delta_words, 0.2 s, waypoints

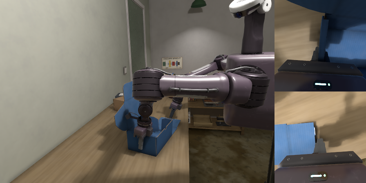R 221 492 1228, -30 94 17, 49 0 87, 0. L -5 481 819, -14 99 8, 49 0 87, 10. Base. Camera 519, -1 23 97, 100 5 0

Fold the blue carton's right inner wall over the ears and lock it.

R left 4 down 13 near 2 tipaway 0 open 1 L down 9 tipaway 0 close 3 B500500500
